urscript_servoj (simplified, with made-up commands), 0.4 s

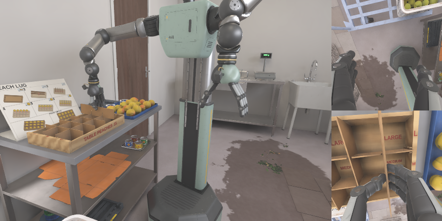R joints 68 68 -96 104 -73 -14 -69, 394 -417 115, -10 -8 -99, -97 -23 12, 0, tips 0 -8 144, 23 7 146, 0 7 146, -23 7 146. L joints -44 131 17 120 -47 9 -125, 431 365 255, 0 0 -100, 0 -100 0, 126, tips 0 76 145, 23 -74 147, 0 -74 147, -23 -74 147. Torso joints 889. Base. Camera 1071 576 421, -79 -55 -27, -58 81 2
right: servoj([1.1834, 1.1883, -1.6701, 1.8064, -1.2789, -0.2511, -1.2072])
right: rq_move(255)
right: set_thumb([0.000, -0.008, 0.144])
right: set_index([0.023, 0.007, 0.146])
right: set_middle([0.000, 0.007, 0.146])
right: set_ring([-0.023, 0.007, 0.146])
left: servoj([-0.7643, 2.2792, 0.2895, 2.0997, -0.8186, 0.1502, -2.1753])
left: rq_move(0)
left: set_thumb([0.000, 0.076, 0.145])
left: set_index([0.023, -0.074, 0.147])
left: set_middle([0.000, -0.074, 0.147])
left: set_ring([-0.023, -0.074, 0.147])
set_torso([0.889])
set_base([0.000, 0.000, 0.0000])

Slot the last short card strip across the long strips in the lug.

right: servoj([1.1604, 1.1786, -1.6758, 1.7878, -1.2447, -0.2569, -1.2208])
right: set_thumb([0.000, 0.008, 0.136])
right: set_index([0.023, -0.002, 0.142])
right: set_middle([0.000, -0.004, 0.141])
right: set_ring([-0.023, -0.002, 0.141])
